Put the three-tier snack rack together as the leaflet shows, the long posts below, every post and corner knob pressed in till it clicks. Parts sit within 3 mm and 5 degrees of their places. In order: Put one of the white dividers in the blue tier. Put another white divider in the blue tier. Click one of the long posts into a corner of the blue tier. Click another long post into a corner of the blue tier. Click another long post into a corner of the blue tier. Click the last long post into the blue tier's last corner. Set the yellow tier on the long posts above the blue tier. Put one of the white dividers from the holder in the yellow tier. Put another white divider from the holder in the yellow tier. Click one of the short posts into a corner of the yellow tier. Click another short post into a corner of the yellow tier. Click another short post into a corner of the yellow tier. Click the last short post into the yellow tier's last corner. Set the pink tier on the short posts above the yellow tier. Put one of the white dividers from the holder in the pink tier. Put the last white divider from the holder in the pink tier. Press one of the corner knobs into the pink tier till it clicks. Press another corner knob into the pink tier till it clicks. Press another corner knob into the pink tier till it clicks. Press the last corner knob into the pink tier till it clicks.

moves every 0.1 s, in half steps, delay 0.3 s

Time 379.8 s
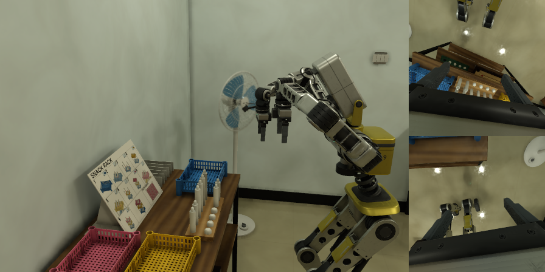C518 R570652723500600500503500600110e630583760 L577625639500600500497500400110e596583570

hold
B500500505
B500500514
B500500521
B500500516
B504500506
B514500500
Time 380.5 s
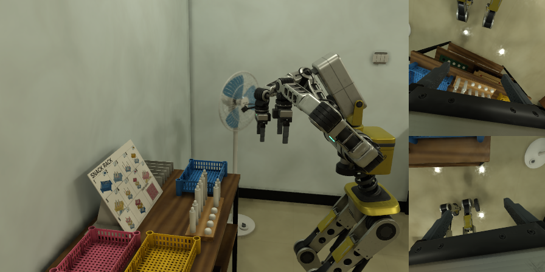C518 R567652719500600500499500600110e626583759 L578625636500600500501500400110e599583568

B528500499
B541500500
B551500500
B557500500
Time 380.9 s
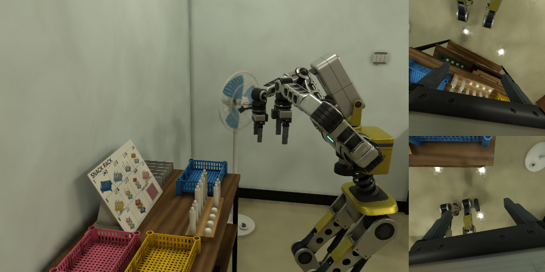C518 R561652718500600500498500600110e619583758 L572625635499600500502500400110e594583567

B559500501
B558500501
B554500500
B547500500
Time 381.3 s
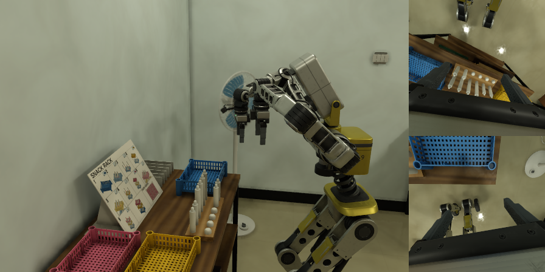C518 R536652718500600500498500600110e595583758 L548625634500600500502500400110e569583567

B536500501
B523500501
B510500499
B501500494
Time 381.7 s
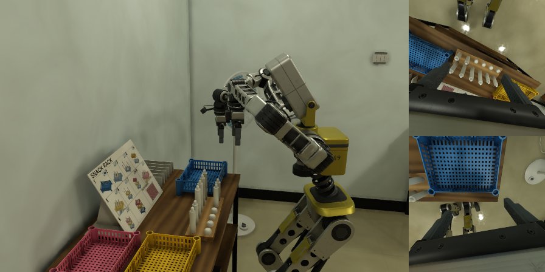C518 R515653717500600500498500600110e573583757 L526625634500600500502500400110e548583566

B498500485
B499500474
B501500463
R501500502 L498500501 B501500453
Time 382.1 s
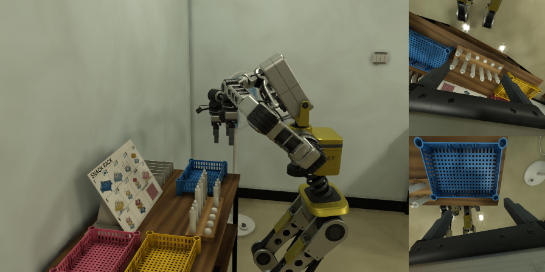C518 R514652719500600500500500600110e573583758 L524625635500600500500500400110e544583567

R501500502 B501500444
R501500502 L501500502 B500500436
B500500430
R501500502 L501500502 B500500427
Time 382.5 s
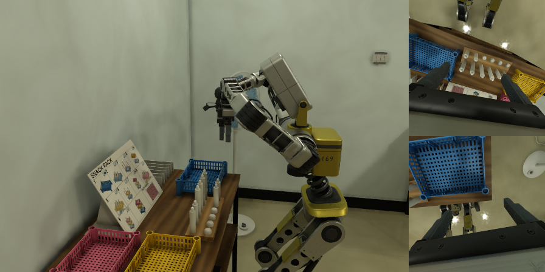C518 R525652732500600500514500599110e589583762 L523625647500600500486500401110e533583577

B500500425
B500500424
B500500425
B500500428
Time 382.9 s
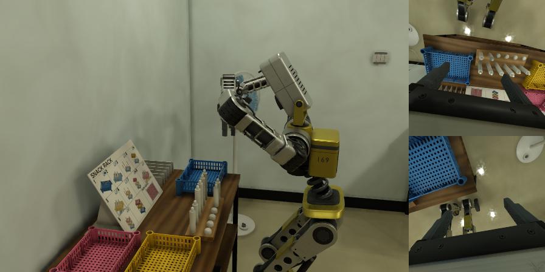C518 R545652748500600500536500593110e615584764 L525625667500600500464500407110e519583596

B500500433
B500500439
B500500447
B500500456
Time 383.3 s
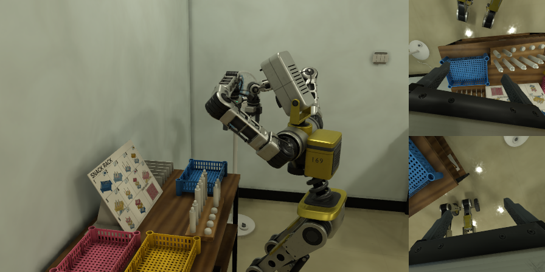C518 R569652760500600500556500583110e640584759 L531625685500600500444500417110e510583617

R499500498 L499500498 B500500466
R497500500 B500500477
B500500488
R497500500 L499500498
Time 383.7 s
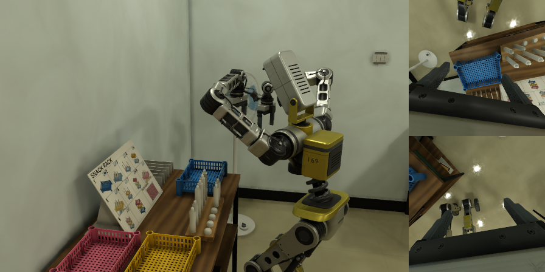C518 R585652764500600500567500574110e655584754 L536625695500600500433500426110e506583631

hold
hold
hold
L494504502500500500460
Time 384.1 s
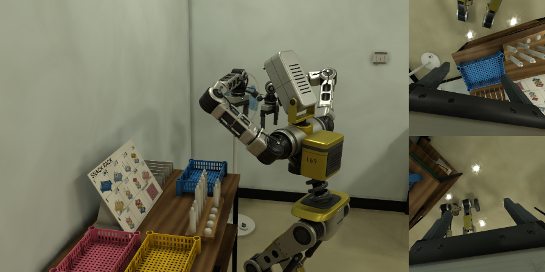C518 R587652765500600500568500573110e657583753 L537625697500600500432500427110e506583633

L462522507502494503460
L427540511505490509460
L413550512506488511460
L411550513506488511469e479524483
L411548513506488511500
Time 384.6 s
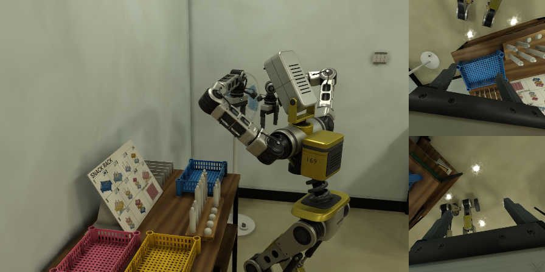C518 R587652765500600500568500573110e657583753 L531628698498600501434500425067e503586632

L411548513506488511500
L411550513506488511500
L411548513507488512500
L411546513507488512500
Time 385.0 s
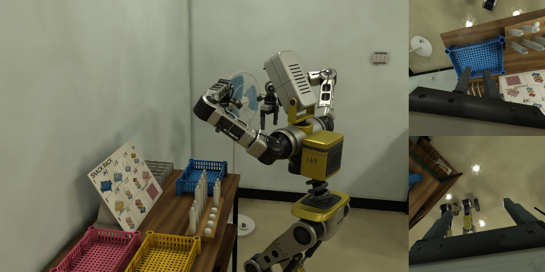C518 R587652765500600500568500573110e657583753 L512639701490599505441498419027e498592628

L410546512504486512500
L412548510504486512500e491520505
L413548512506488511500e491520505
L411548513506490511500
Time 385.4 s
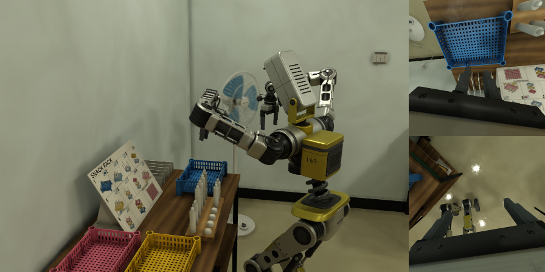C518 R587652765500600500568500573110e657583753 L492650704481598508449497414027e494599628

L411548513507488512500
L413550512507488512500
L415550511506488511500
L415552511506488511500
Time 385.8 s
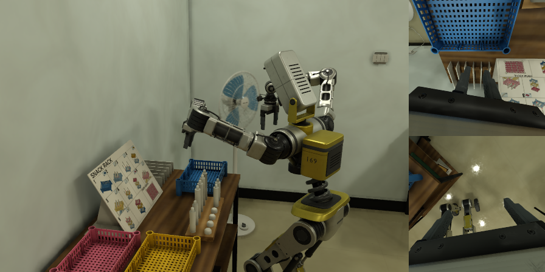C518 R587652765500600500568500573110e657583753 L472661706472596509458496409027e492605630

L416552512507488512500
L417554514507488512500
L419556513506488511500
L420560511506488511500
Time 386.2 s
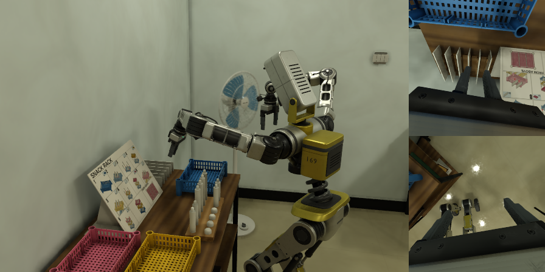C518 R587652765500600500568500573110e657583753 L453672708464593510467497406027e491613635

L427556511506488511500
L456534509506494508500
L486510505
hold
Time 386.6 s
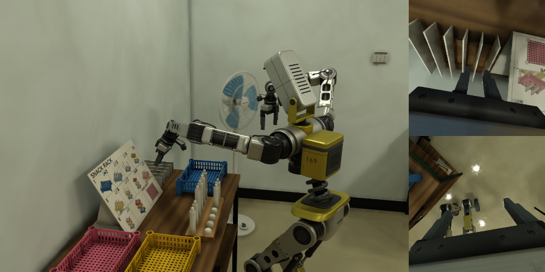C518 R587652765500600500568500573110e657583753 L435685711456589510476499403027e492623644

L501498502500500500500
hold
hold
L498520504500498500500
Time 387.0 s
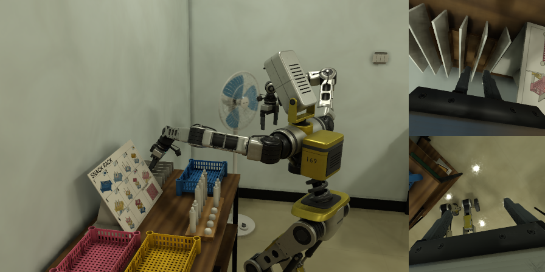C518 R587652765500600500568500573110e657583753 L431688711453588511477500403027e492625644

L498542507
L498552504
L498546501
L500532500
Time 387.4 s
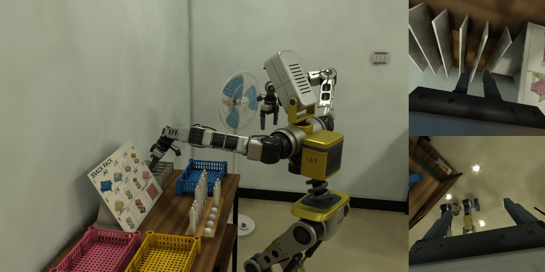C518 R587652765500600500568500573110e657583753 L431691712453588510478500402027e492628646

L500518500
hold
hold
L500500500500500500473
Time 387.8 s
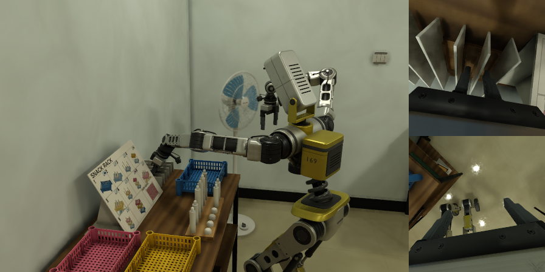C518 R587652765500600500568500573110e657583753 L431700712453588510478500402027e493632648

hold
hold
hold
L500496500
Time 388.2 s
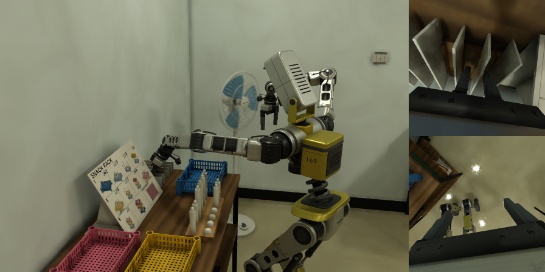C518 R587652765500600500568500573110e657583753 L430700712453588510478500402012e493632648

L500476500
L506450501
L528432501501500502500
L555426503e493434465
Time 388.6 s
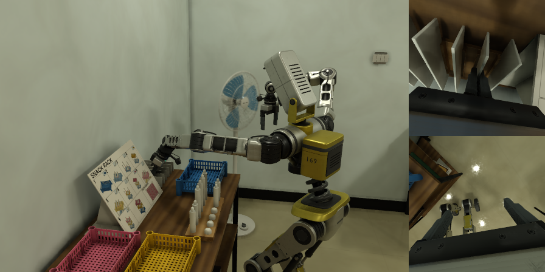C518 R587652765500600500568500573110e657583753 L431699712453588510478500402003e493631647

L573430499500500503500e497432467
L581438500500500503500
L588450500
L594460500500500503500
